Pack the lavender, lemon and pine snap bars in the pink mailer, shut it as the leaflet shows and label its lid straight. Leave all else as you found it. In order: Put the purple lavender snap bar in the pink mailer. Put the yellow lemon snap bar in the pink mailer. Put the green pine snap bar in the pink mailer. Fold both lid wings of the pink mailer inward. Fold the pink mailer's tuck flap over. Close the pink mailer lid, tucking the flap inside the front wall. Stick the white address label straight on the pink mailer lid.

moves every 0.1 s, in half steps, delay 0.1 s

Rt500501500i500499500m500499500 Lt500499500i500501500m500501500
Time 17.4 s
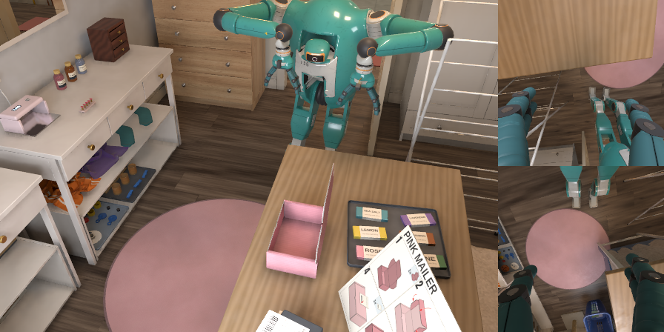C538 R529720661500600500589500454126t500425646i512574647m488574647e468663705 L601716611501600500411501545126t500575645i512426647m488426647e671658634

R476490509497510497500t500509500i500491500m500491500 L515488502498490501500t500491500i500509500m500509500
R436472524491524490500t500512500i500488500m500488500 L540468503496472499500t500488500i500512500m500512500
R408460536486532485500t500511500i500489500m500489500 L555454505496462499500t500489500i500511500m500511500
R401460538486534485500t500508499i500490499m500490499 L560450506496460499500t500492500i500511500m500511500
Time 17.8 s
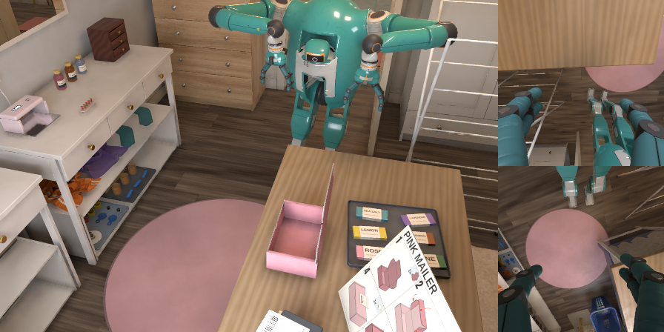C538 R520716664505600495583493444111t500435646i512563647m488563647e463662712 L607711612501600498406501533112t500565646i512436647m488436647e675656636

R404462535487534485500t500506500i500489500m500489500 L560454506496458499500t500493500i500511500m500511500
R406460535487534485500t500506500i500489500m500489500 L561454504494458500500t500494500i500511500m500511500
R406460535486534487500t500506500i500488500m500488500 L561454504494460500500t500494500i500511500m500511500
R404460535486534487500t500507500i500489500m500489500e491470629 L560452506496460499500t500494500i500511500m500511500
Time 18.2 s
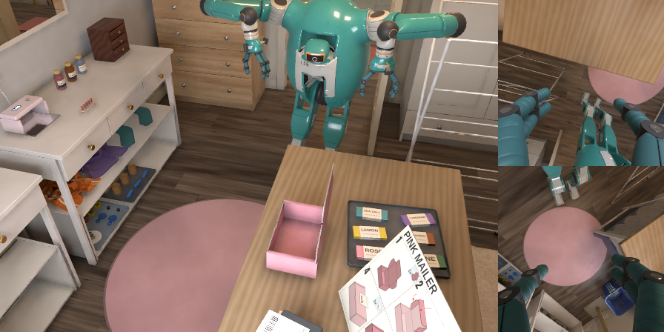C538 R499707672513598482564478427091t500443646i512551647m488551647e451659740 L620701613502600494400502502091t500557646i512449647m488449647e685651645

R404460535487534485500t500508500i500489500m500489500 L559454504496458499500t500493500i500511500m500511500
R404458535487534485500t500508500i500488500m500488500 L559454504496458499500t500492500i500504500m500504500
R404460535486534485500t500509500i500488500m500488500 L559454504496460499500t500491500i500505500m500505500
R404460535486536487500t500509500i500488500m500488500 L559452504496460499500t500491500i500504500m500504500
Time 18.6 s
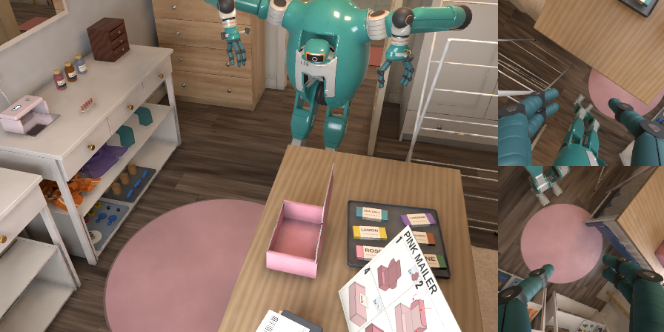C538 R478698679517593468541464416068t500452646i512537647m488537647e451653767 L633691614504600491404501472073t500548646i512459647m488459647e693647654

R404460535488536487500t500509500i500490500m500490500 L560452506496458499500t500496500i500500499m500500499
R408460534487534485500t500511500i500494500m500494500 L559454504495458497500t500492499i500509499m500509499
R430472526489524489500t500512500i500496500m500496500 L544468502496470499500t500497500i500501500m500501500
R468488511t500512500 L519486501498488499500t500492499i500507500m500507500
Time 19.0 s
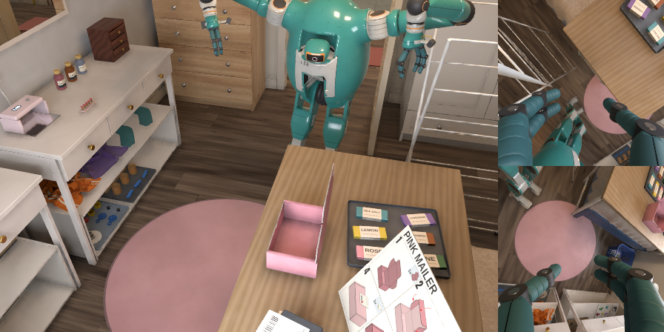C538 R458690687516588454514452413046t500464646i512527647m488527647e457647786 L645681615508599489417500444059t500540646i512464646m488464646e698645662

R494498500500504500500t500509498i500492498m500492498 Lt500499500i500498500m500498500
R501500498t500504500i500499500m500499500 Li500498500m500498500
L500500500t500502500
hold
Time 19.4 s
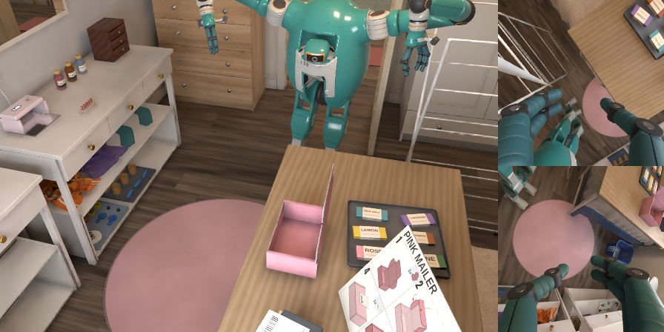C538 R456689687516587453511451413033t500473646i512523646m488523646e459646788 L646680615508599488419500442057t500538645i512464646m488464646e699645663

Ri500502500m500502500 E510497
E535491
E568482
E596475
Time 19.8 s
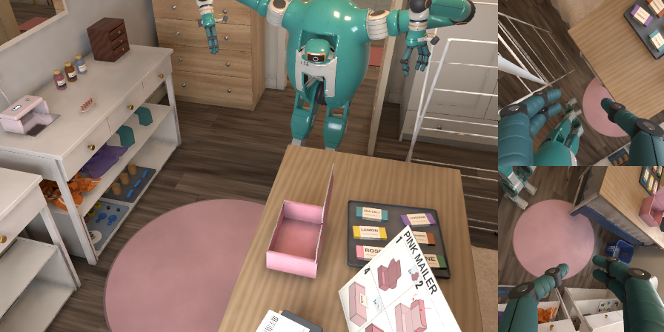C538 R456689687516587453512451413034t500473646i512525647m488525647e459646788 L647680615508599488418500442058t500538645i512463646m488463646e699645663

E608472
E600474
E574481
hold
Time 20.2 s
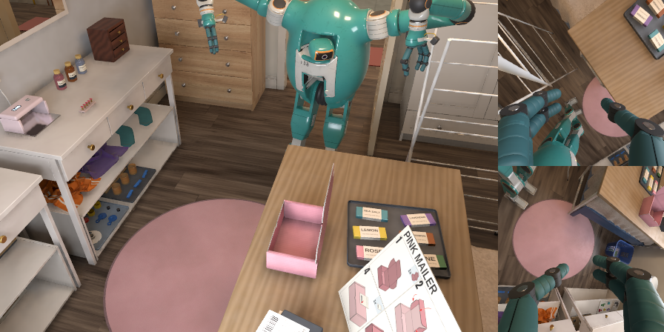C538 R456689687516587453512451413035t500473646i512525647m488525647e459646788 L647680615508599488418500442058t500538645i512463646m488463646e699645663

hold
hold
hold
hold
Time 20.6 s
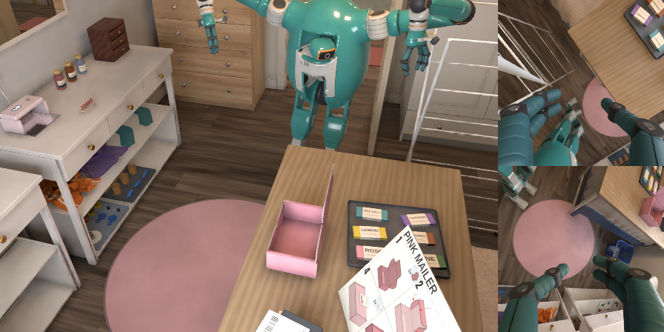C538 R456689687516587453512451413035t500473646i512525647m488525647e459646788 L647680615508599488418500442058t500538645i512463646m488463646e699645663

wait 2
B501499500
B503497502
B506493504
B509489506
B513485507
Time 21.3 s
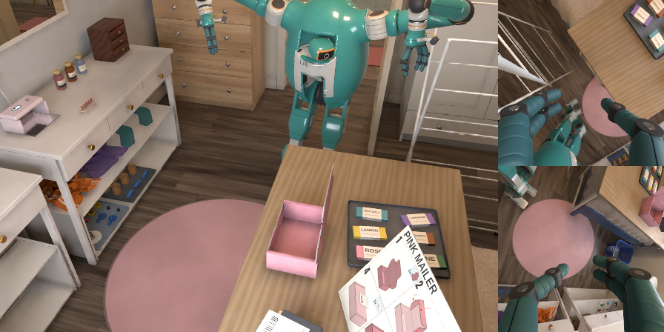C538 R455689686516587453512451413035t500473646i512525647m488525647e457646787 L645680615508599488419500441058t500538645i512463646m488463646e697645663

B516482509
B519479511
B521476513
B524474514
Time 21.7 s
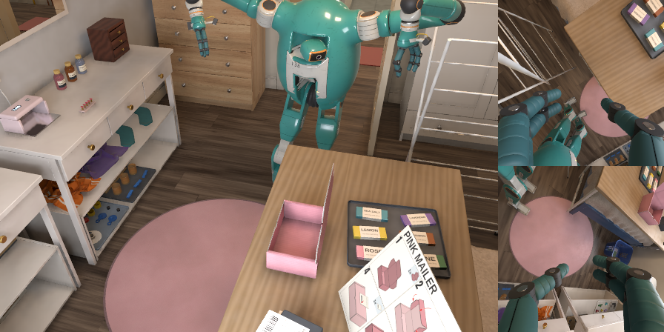C538 R445689679517587454515451414035t500473646i512525647m488525647e446646781 L638680614509599489421500439058t500538645i512463646m488463646e689645664

B526471516
B528469517
B530466518
B532465518
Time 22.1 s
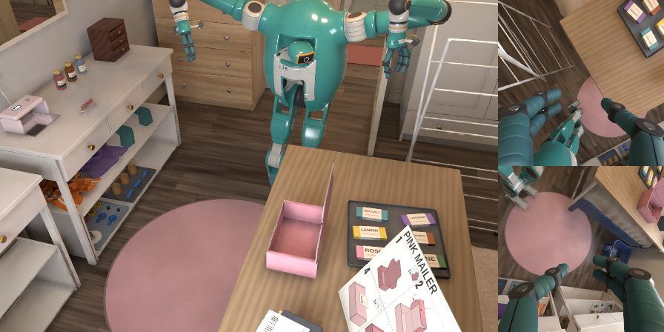C538 R431689668519587455519451415035t500473646i512525647m488525647e428646770 L627680612509599489424500435058t500538645i512463646m488463646e677645664

B533463519
B534462520
B535462521
B535462520
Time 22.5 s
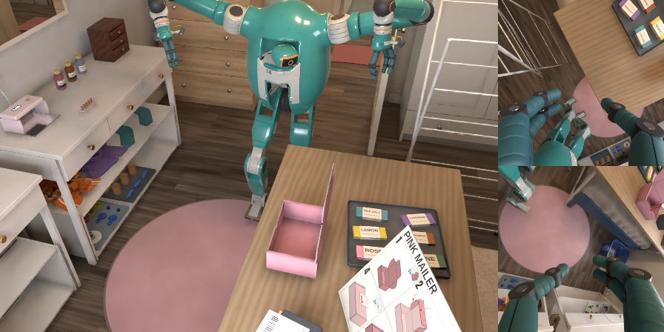C538 R415689653522587456524451416035t500473646i512525647m488525647e405646755 L613680609510599490428500431058t500538645i512463646m488463646e660645664

B534462520
B534462520
B533464520
B532465519
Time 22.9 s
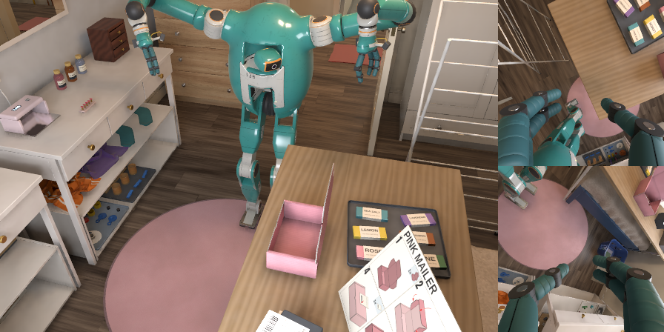C538 R397689634525587458530451418035t500473646i512525647m488525647e378646733 L598680604511599490433500426058t500538645i512463646m488463646e639645662

B531466518
B529467517
B527470516
B525472515
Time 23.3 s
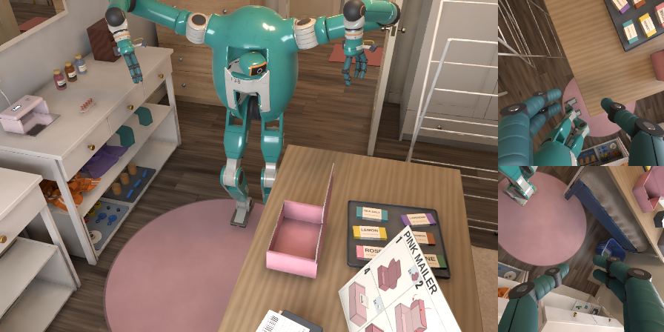C538 R386689621527587459533452419035t500473646i512525647m488525647e364646721 L588680600511599491436500423058t500538645i512463646m488463646e628645660

B522475513
B520478512
B517481510
B514484509
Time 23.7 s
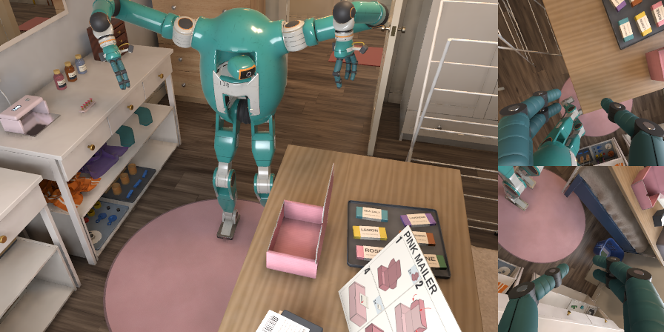C538 R377689609529587460537451421035t500473646i512525647m488525647e351646708 L580680596511599491439500421058t500538645i512463646m488463646e617645658

B511488507
B507492504
B504495502
B503498501
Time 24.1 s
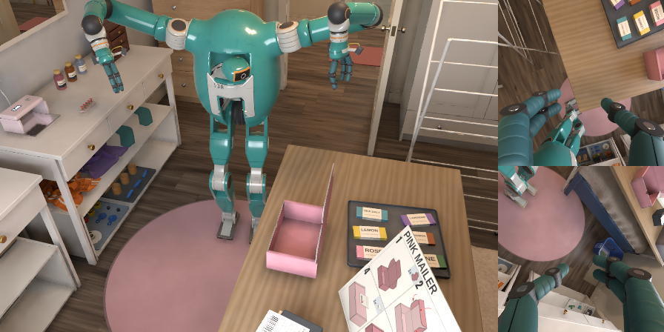C538 R373689604529587461538451421035t500473646i512525647m488525647e344646701 L576680594512599492441500420058t500538645i512463646m488463646e611645657

B506499502
B513498503
B523496506
B531495508
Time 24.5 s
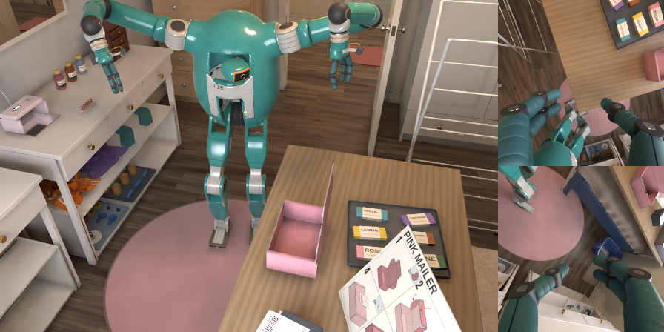C538 R373688600530587460539451422035t500473646i512525647m488525647e343646698 L576680592511599491441500419058t500538645i512463646m488463646e610645655

B539494509
B545493510
B551492512
B557491514
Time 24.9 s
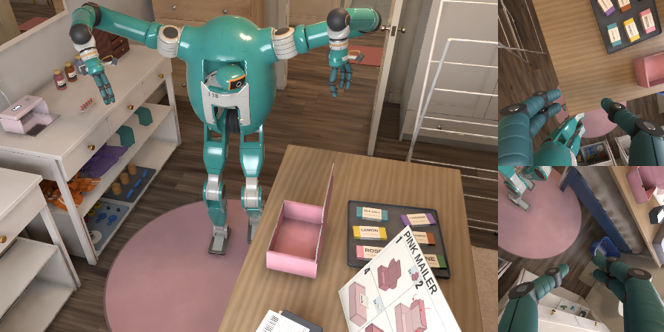C538 R370689580531587461541451423035t500473646i512525647m488525647e338646678 L573680578512599492444500417058t500538645i512463646m488463646e606645643

R498502496 B561491515
B564490516
B567490517
B569490517
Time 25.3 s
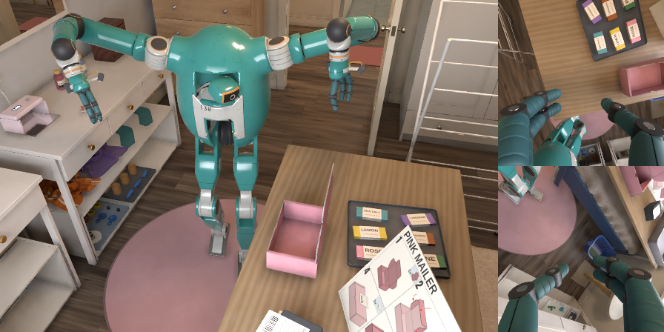C538 R367689544533587463545451425035t500473646i512525647m488525647e329646637 L570680553512599493448500415058t500538645i512463646m488463646e599645618

B570490517
B570489517
B568489517
B566490516
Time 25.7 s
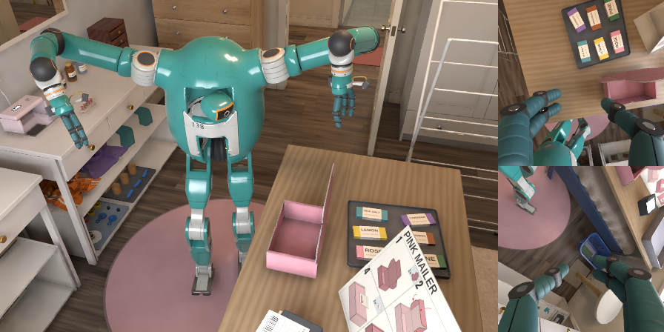C538 R366689509535587465549452427035t500473646i512525647m488525647e323646600 L569680528513599493453500412058t500538645i512463646m488463646e594645595

B562491515
B558492514
B553492513
B548492512
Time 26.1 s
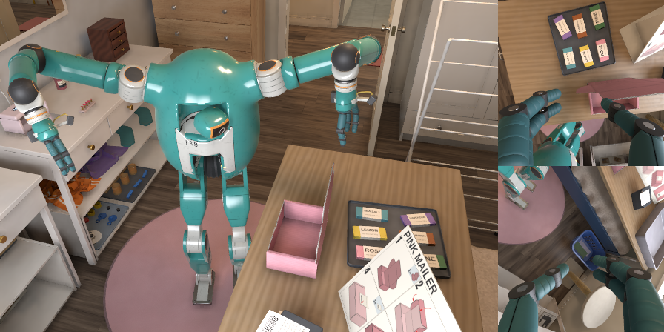C538 R367689482536587467552452429035t500473646i512525647m488525647e321646576 L568680509513599494456500410058t500538645i512463646m488463646e592645579

B540493510
B533495508
B526496506
B518497505
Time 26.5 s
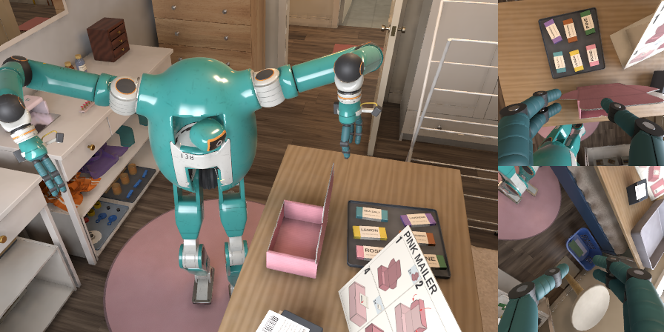C538 R367689462537587468554452431035t500473646i512525647m488525647e319646550 L568680495513599494459500409058t500538645i512463646m488463646e589645563

B509499503
hold
hold
hold
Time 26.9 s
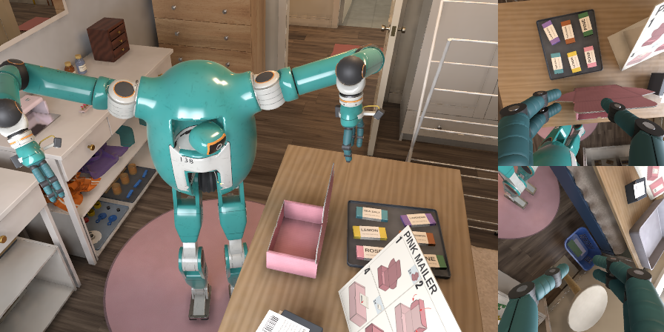C538 R368689459537587468554452431035t500473646i512525647m488525647e319646547 L569680493513599494459500409058t500538645i512463646m488463646e589645561

hold
hold
hold
hold
